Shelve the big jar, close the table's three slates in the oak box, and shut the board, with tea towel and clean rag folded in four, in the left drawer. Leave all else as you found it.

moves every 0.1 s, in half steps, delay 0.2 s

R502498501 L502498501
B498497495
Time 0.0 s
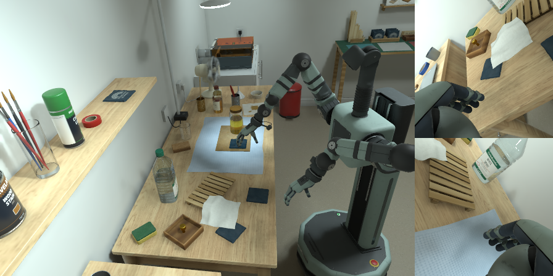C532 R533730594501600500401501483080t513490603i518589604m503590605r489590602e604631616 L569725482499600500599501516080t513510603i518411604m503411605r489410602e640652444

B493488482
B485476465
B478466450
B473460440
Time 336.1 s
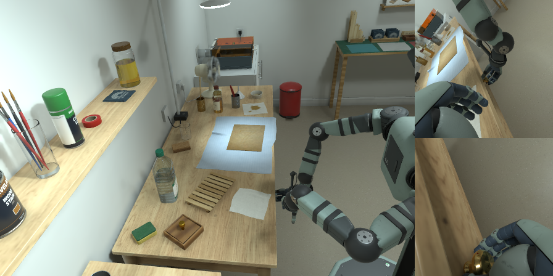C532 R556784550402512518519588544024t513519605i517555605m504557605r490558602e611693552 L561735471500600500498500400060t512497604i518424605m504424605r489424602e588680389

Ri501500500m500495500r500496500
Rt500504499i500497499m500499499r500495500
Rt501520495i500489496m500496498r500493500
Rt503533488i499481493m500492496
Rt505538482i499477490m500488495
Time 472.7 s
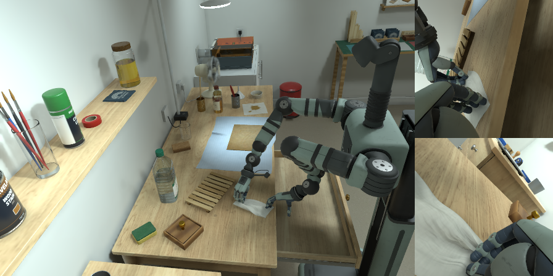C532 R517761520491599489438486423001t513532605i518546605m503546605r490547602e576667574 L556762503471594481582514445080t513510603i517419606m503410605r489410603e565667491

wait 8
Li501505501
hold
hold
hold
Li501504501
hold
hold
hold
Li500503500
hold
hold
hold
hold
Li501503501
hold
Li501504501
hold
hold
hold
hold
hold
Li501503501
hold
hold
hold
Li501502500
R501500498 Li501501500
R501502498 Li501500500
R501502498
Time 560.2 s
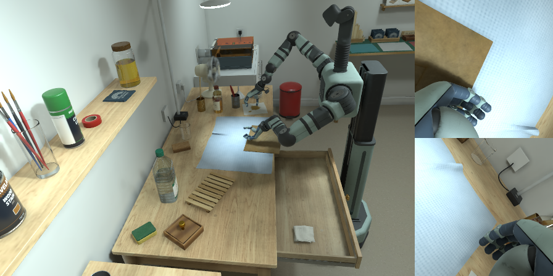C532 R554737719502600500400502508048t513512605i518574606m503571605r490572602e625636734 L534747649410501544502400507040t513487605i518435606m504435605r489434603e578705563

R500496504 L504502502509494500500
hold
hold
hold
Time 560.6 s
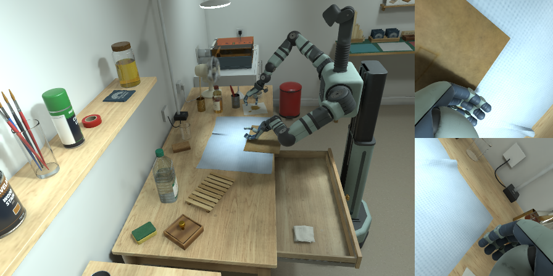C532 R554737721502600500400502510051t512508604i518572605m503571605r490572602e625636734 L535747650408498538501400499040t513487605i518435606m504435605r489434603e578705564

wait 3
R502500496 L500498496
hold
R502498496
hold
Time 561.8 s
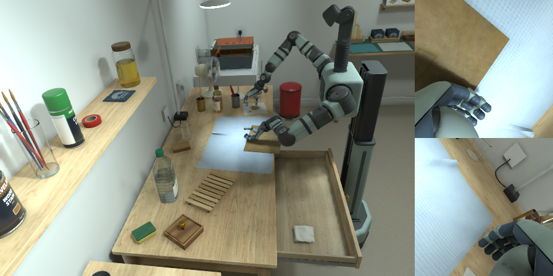C532 R555737721502600500400502510051t512508604i518572606m503571605r490572602e627636734 L535748649408499538501400499040t513487605i518435606m504435605r489434603e580705563

B453501500
B445501500
B439501499
B437500499
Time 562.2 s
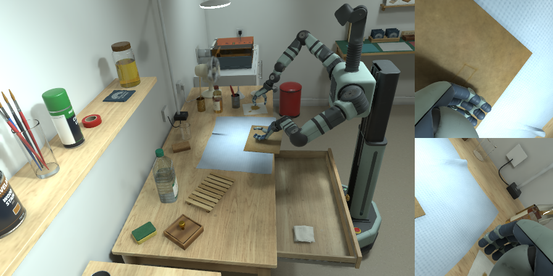C532 R575737717502600500400502510051t512508604i518572606m503571605r490572602e646636730 L555747645408498538502400499040t513487605i518435606m504435605r489434603e598704560

B437500500
L500500500 B440501500
B445501500
B452501500
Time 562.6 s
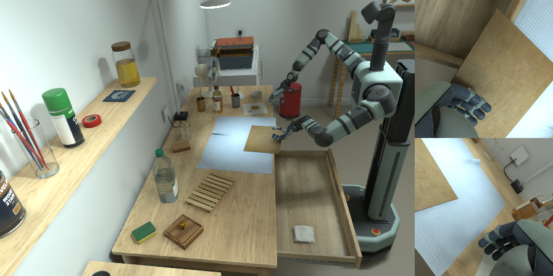C532 R602737712502600500400502510051t512508604i518571606m503571605r490572602e673636725 L582747640408498538502400499040t513487605i518435606m504435605r489434603e625705555

B462500500
B474500499
B486500500
hold
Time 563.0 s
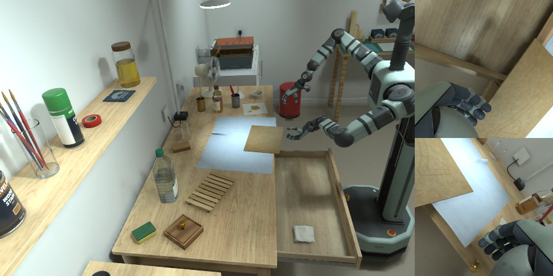C532 R619736708501600500400501510051t512508604i518571606m503571605r490572602e689637721 L600747637408498538502400499040t513487605i518435606m504435605r489434603e642705552

hold
hold
hold
hold
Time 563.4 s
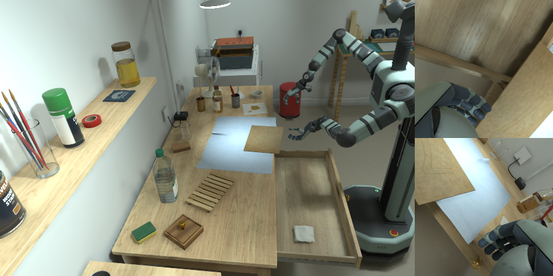C532 R619737708502600500400502510051t512508604i518571606m503571605r490572602e690637721 L599748637408499538501400499040t513487605i518435606m504435605r489434603e643705551

hold
hold
hold
hold
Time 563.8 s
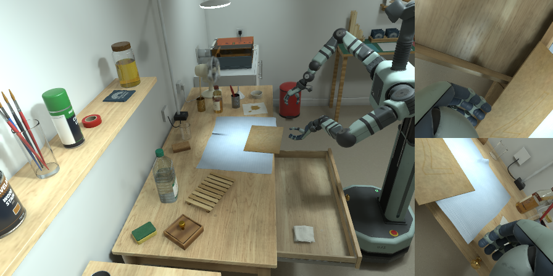C532 R620737708502600500400502510051t512508604i518571606m503571605r490572602e691636721 L600747637408498538502400499040t513487605i518435606m504435605r489434603e643705551

hold
L502508501
L501522503
L501536507499500497500
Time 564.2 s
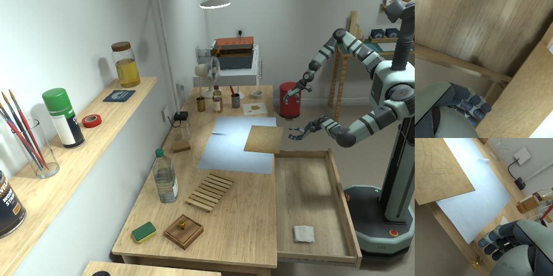C532 R619737708502600500400502510051t512508604i518571606m503571605r490572602e691636721 L600748637408498538501400499040t513487605i518435606m504435605r489434603e643705552

L500544509
L493546510
L484542510
L483534507
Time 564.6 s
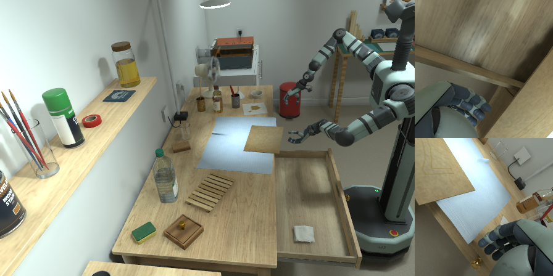C532 R619737708502600500400502510051t512508604i518571606m503571605r490572602e691636721 L599757639408500538500400500040t513487605i518435606m504435605r489434603e643706556

L488524506
L495512502
hold
hold
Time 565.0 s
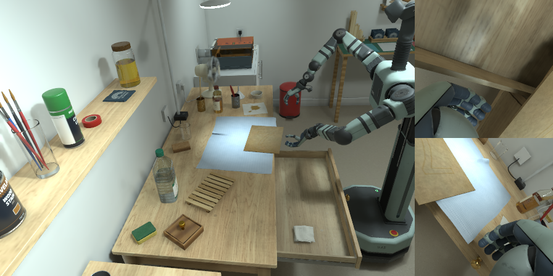C532 R619737708502600500400502510051t512508604i518571606m503571605r490572602e691636721 L596763641408500538500400500040t513487605i518435606m504435605r489434603e644707560

L502498496
L497498496t500498500i500501500m500501500r500501500
L482500500t500495500i500503500
L466500506t500498500i500502500r500502500
L458500509t500497500i500502500m500501500
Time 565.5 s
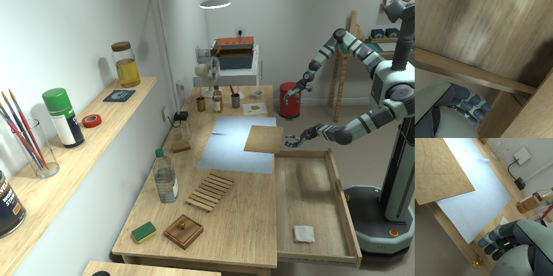C532 R619737708502600500400502510051t512508604i518571606m503571605r490572602e691636721 L594763641408500538500400500038t513486605i518435606m504435605r489435603e644707560

L459498507i500502500m500501500r500502500
L469498505t500499500r500503500
L479498503t500492499i500505499m500502500r500504500
L484498501t500499500i500502500m500501500r500502500
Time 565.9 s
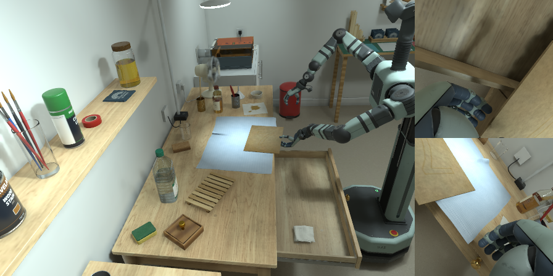C532 R619737708502600500400502510051t512508604i518571606m503571605r490572602e691636721 L586763643408500538500400500034t513483605i518438606m504436605r489437603e644707564

L486498502t500498500i500502500m500504500r500502500
Lt501492498i500505499
Lt502480494i499511497m500506498
Lt500501500i499500500m500502500
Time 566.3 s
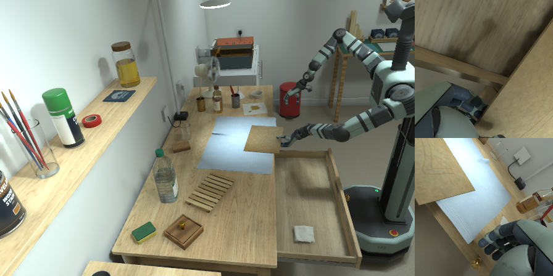C532 R619737708502600500400502510051t512508604i518571606m503571605r490572602e691636721 L583763644408500538500400500026t513479604i518441605m504439605r489440603e644707566

Lt499503502i500500501m500504501r500504500
Lt499506503i501500502m500503501r500506500
L501498498m500504500r500506500
Lt500497499i500502499m500502499
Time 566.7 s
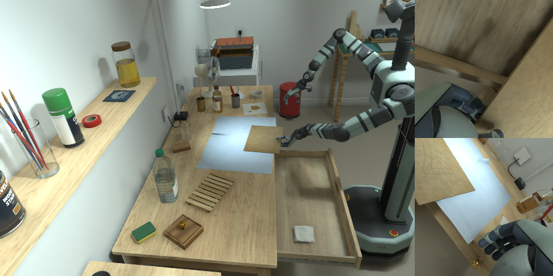C532 R619737708502600500400502510051t512508604i518571606m503571605r490572602e691636721 L583763644408500538500400500019t513476604i517445605m504444605r489443603e644707566

Lt501487496i499507498m500505499
Lt500499500i500501500m500502500
Lt500496499i500503500m500501500
Lt501491497i500506498m500502499
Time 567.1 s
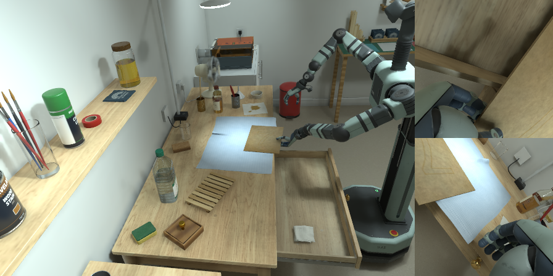C532 R619737708502600500400502510051t512508604i518571606m503571605r490572602e691636721 L583763644408500538500400500006t513468602i517450604m504448605r489447603e644706566

Lt499502501i500501500m500502500r500504500
Lt499502502i500502501m500504501r500506500
Lt499508502i500496501r500506500
Li500497501m500504501r500506499
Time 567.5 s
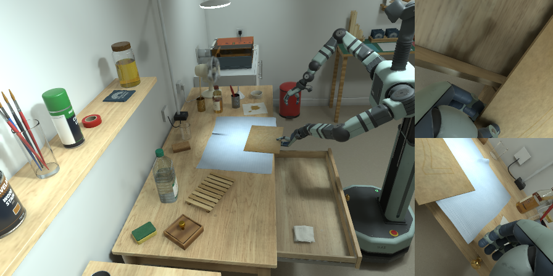C532 R619737708502600500400502510051t512508604i518571606m503571605r490572602e691636721 L583763644408500538500400500005t513469603i518452605m504450605r489450603e644706566

Li500497500m500505500r500506499
Lm500506499
Lt501494499i500504499m500502499r500501500
Lt502478492i499512496m500504497r501503499
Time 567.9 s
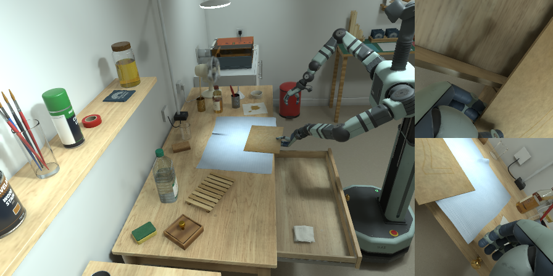C532 R619737708502600500400502510051t512508604i518571606m503571605r490572602e691636721 L583763644408500538500400500009t512474604i518449605m504455606r489456602e644707566

Lt505466483i499519491m500508495r501505498
Lt505468481i499518491m501510494r501506497
Li499516492m501512494r501507496
Lt504470482
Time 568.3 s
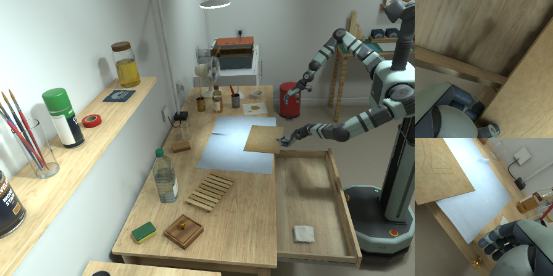C532 R619737708502600500400502510051t512508604i518571606m503571605r490572602e691636721 L583763644408500538500400500000t513466602i518456603m503456604r489456602e644706566

Lr501507497
Lr501506497
hold
L501496498
L502492496
L502486496502500501500
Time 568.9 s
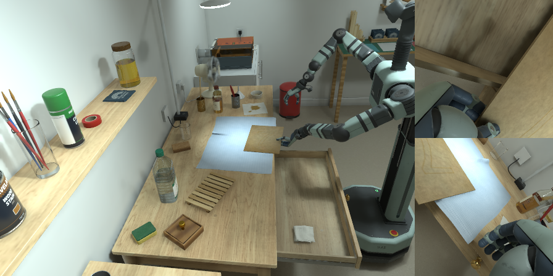C532 R619737708502600500400502510051t512508604i518571606m503571605r490572602e691636721 L583763644408500538500400500000t513466603i518456603m505456605r489456602e644706566

L502480496501500503500
L502478496501500503500
L504478497503500504500
L504478495503500504500
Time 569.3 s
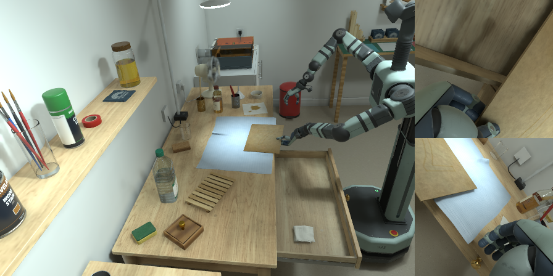C532 R619737708502600500400502510051t512508604i518571606m503571605r490572602e691636721 L583760643408499538501400500000t514466603i518456604m504456605r490457601e643705564

L504476495503498504500
L502476496502498505500
L504478497502498505500
L504482497503500504500i498517491r501503499
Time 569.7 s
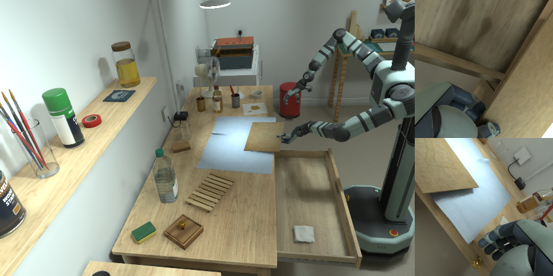C532 R619737708502600500400502510051t512508604i518571606m503571605r490572602e691636721 L583756643407496538503400498000t514466603i518456604m504457604r490458601e642704563

L504484497503500504500
L502488496
hold
hold
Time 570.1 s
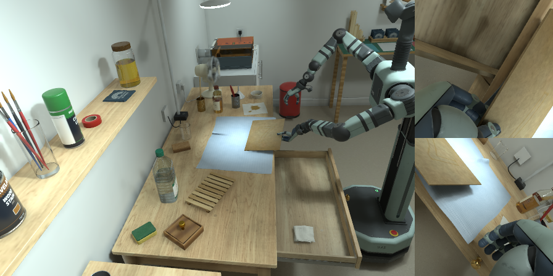C532 R619737708502600500400502510051t512508604i518571606m503571605r490572602e691636721 L583752643407493537506400498000t514466603i518456604m504457604r490459601e641703562

hold
L504494497500498504500t503469481m500511493r500501500
L504488495500498509500
L507480495499498511500
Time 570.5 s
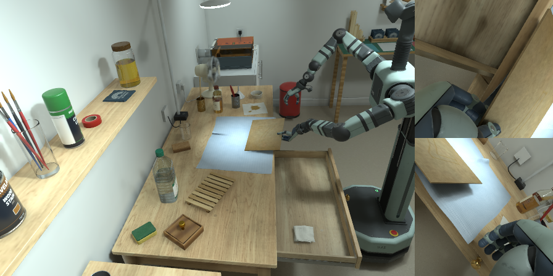C532 R619737708502600500400502510051t512508604i518571606m503571605r490572602e691636721 L583752643407493537506400498000t514466603i518456604m504457604r491459601e641703562

L509476491498496514500
L509476491498496514500
L509476491498496514500
L508480493498496513500
